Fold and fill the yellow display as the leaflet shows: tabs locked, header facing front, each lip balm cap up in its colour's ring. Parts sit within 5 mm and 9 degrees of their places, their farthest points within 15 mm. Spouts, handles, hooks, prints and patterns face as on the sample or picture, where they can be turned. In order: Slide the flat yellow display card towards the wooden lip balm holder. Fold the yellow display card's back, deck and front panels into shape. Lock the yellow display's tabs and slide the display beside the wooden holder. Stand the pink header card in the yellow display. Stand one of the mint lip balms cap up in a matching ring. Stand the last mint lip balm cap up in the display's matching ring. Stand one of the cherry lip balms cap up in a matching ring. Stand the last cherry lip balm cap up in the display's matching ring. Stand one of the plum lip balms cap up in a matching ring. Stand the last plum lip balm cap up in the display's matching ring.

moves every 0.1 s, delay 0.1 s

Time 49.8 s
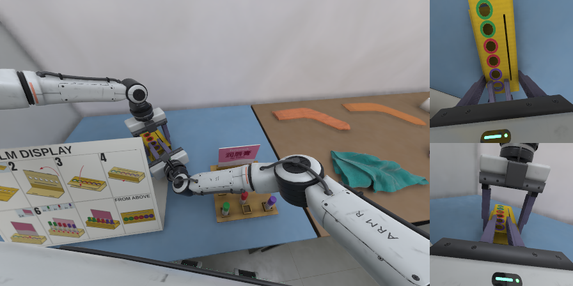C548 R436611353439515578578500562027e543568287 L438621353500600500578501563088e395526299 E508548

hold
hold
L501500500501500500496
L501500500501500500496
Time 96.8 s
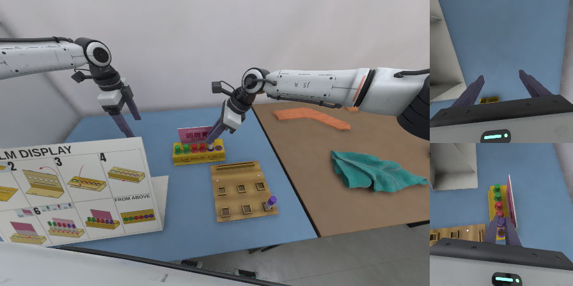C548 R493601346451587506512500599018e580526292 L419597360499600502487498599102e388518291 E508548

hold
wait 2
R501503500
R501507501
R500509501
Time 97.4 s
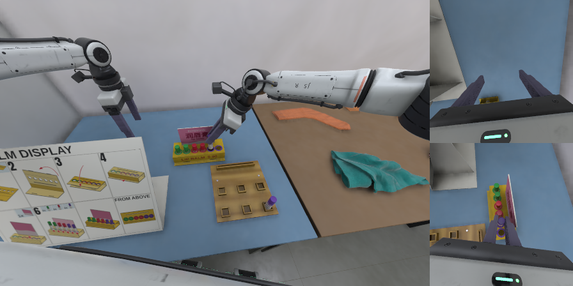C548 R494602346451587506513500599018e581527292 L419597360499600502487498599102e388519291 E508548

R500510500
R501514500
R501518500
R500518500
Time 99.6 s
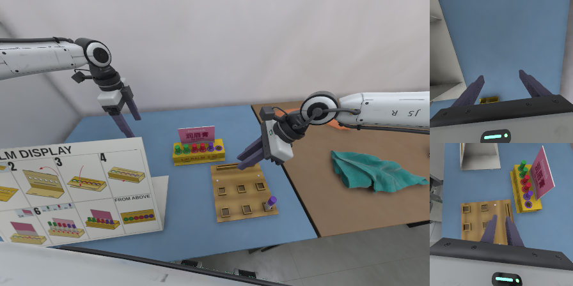C548 R524601315451587507513499599025e615520268 L419598360499600501487498599102e388519291 E508548

R530499458
R530499459
R529498461
R523499467
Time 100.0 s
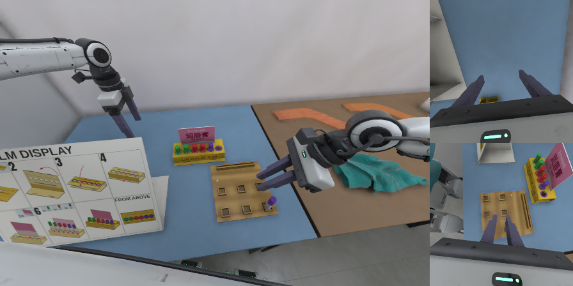C548 R536600297450586507512499599025e628522249 L419598360499600501487498599102e388519291 E508548

R516500477
R509501489
R503500497
R500500500
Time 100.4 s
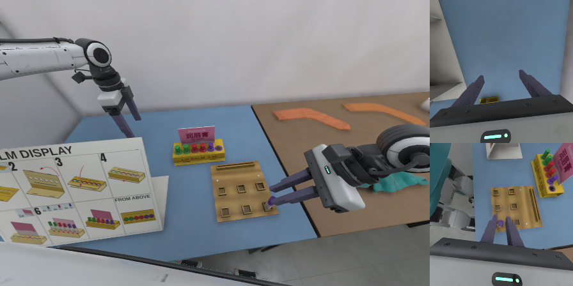C548 R541600290450587506512500599025e632524241 L419598360499600501487498599102e388519291 E508548

hold
R500502500
R501507500
R501514500
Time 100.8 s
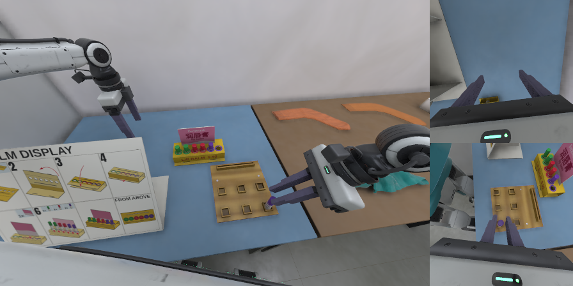C548 R541601291451587506512500599025e631525241 L419598360499600502487498599102e388519292 E508548

R501519500
R500520500e498502506
R500518500e498502506
R500514501e500508503
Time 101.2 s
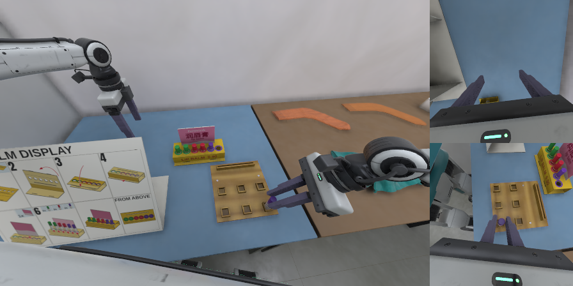C548 R541609291451587506512500599025e631526244 L419598360499600501487498599102e388519291 E508548

R500508500e500505502
Re500502500
R500500500
R500500500500500500491
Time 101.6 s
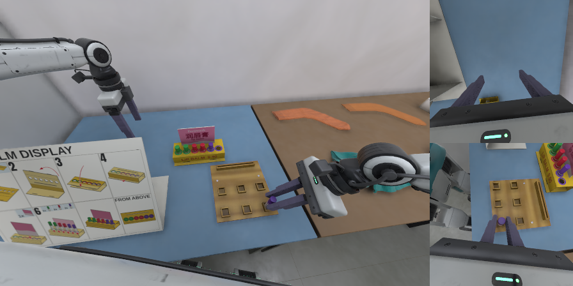C548 R541611291451587506512500599025e631528244 L419598360499600501487498599102e388519291 E508548

hold
hold
hold
hold
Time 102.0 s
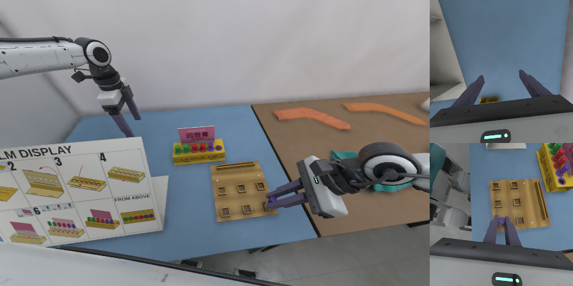C548 R541611291451587506512500599018e631528244 L419597360499600502487498599102e388518291 E508548

hold
R500489500500500500497
R499477501
R493471510
R485472521
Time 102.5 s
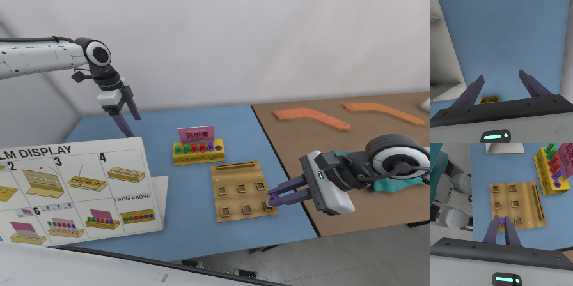C548 R540603292451587506512500599018e631525244 L419597360499600502487498599102e388518292 E508548

R477483533
R472495539e473488546
R470501542e470492546
R470502543e470497541
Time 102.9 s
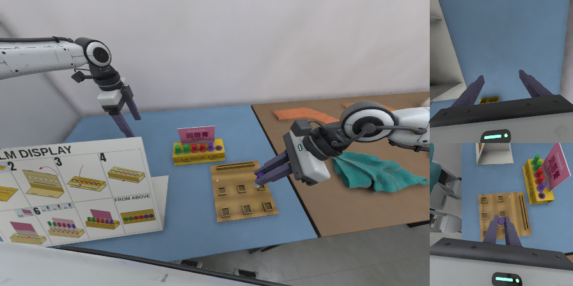C548 R529599308451587505512501599018e620520262 L419598360499600502487498599102e388518291 E508548

R470502543
R470502543
R471502543
R471502543
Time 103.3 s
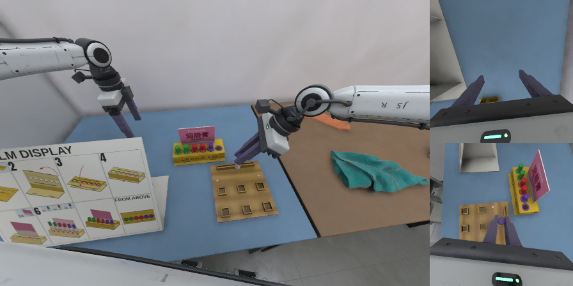C548 R515600327451587505512501599018e605522278 L419598360499600502487498599102e388519291 E508548

R471502543
R473502541
R478502533
R485502524
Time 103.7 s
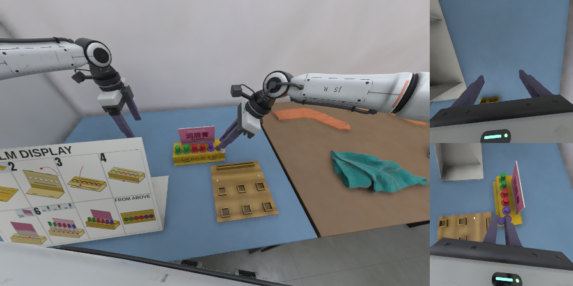C548 R504601344451587505512501599018e589527288 L419598360499600502487498599102e388519291 E508548

R493501513501501500500
hold
hold
hold
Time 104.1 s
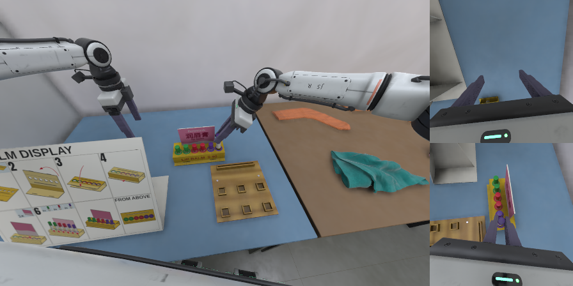C548 R502601347451587506512500599018e586528290 L419598360499600502487498599102e388519291 E508548

R501503501
R501506502
R501509501
R500510500
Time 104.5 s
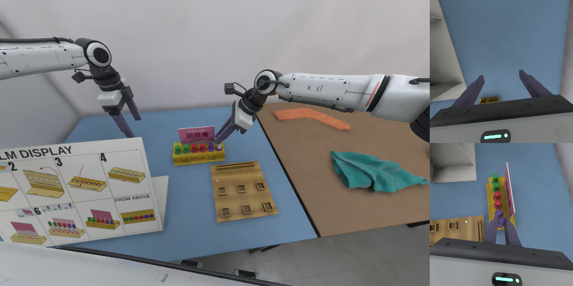C548 R502602347451587506512500599018e586529290 L419598360499600502487498599102e388519291 E508548

R500514500
R501517500
R501518500e498506501
R500515500500500500507
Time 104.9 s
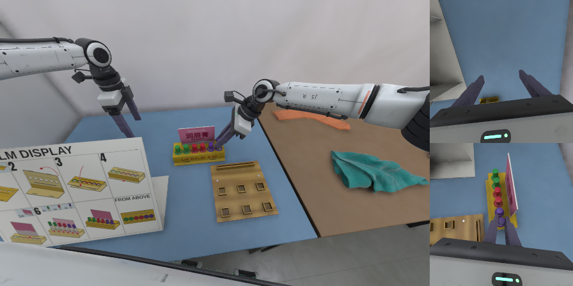C548 R502609347451587506512500599018e586532290 L419598360499600501487498599102e388519291 E508548

R500509500
hold
hold
hold
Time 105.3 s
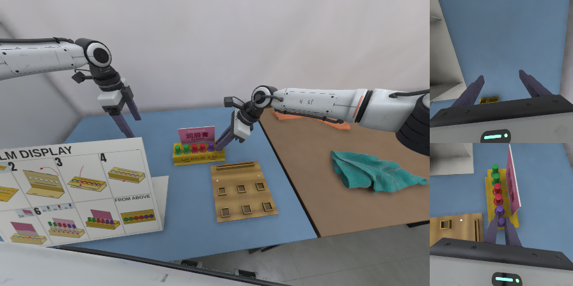C548 R502612347451587506512500599025e585533291 L419598360499600502487498599102e388519291 E508548

hold
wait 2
R508492499
R518483497500500500504
R530475496
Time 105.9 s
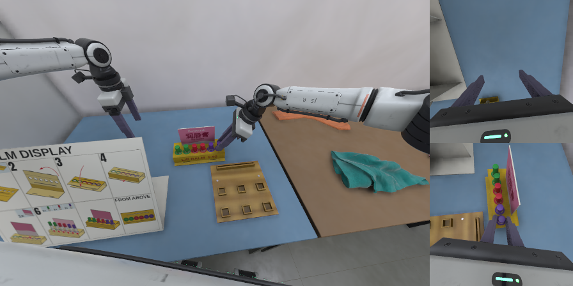C548 R506609347451587506513500599025e589531289 L419598360499600501487498599102e388519291 E508548

R538471493500500500515
R542471492
R543476491500500500505
R536482492
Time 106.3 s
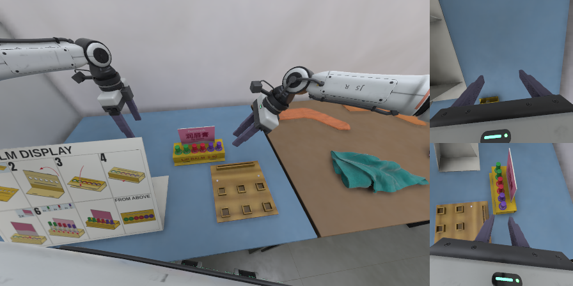C548 R524597343451587507513499599045e603526280 L419598360499600501487498599102e388519292 E508548

R525488494499499500500
R512494497
R504498500
hold
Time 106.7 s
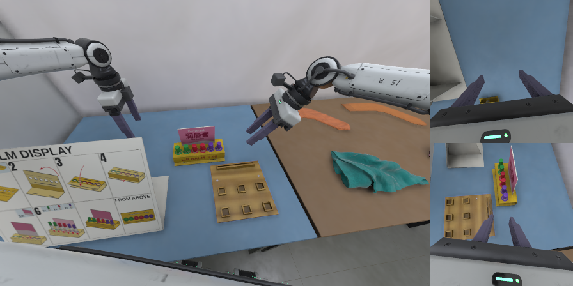C548 R531593342450587506512500599045e607525277 L419598360499600501487498599102e388519291 E508548

hold
hold
hold
hold
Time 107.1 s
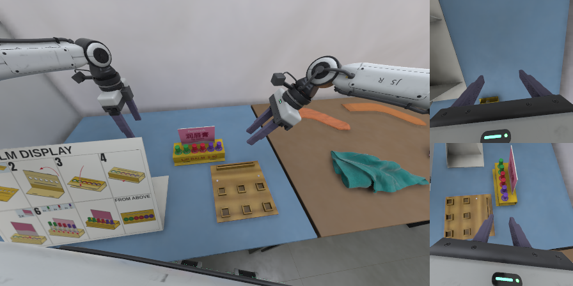C548 R531593342450587506512500599045e607525277 L419598360499600501487498599102e388519291 E508548

hold
hold
hold
hold
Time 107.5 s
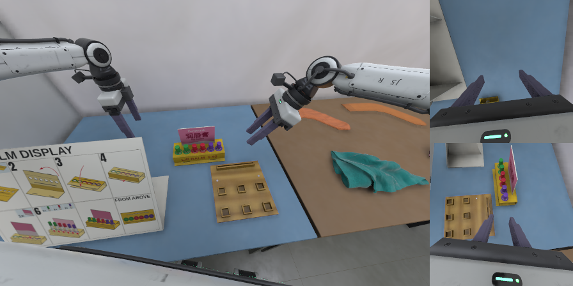C548 R531593342450587506512500599045e607525277 L419598360499600502487498599102e388519291 E508548

done
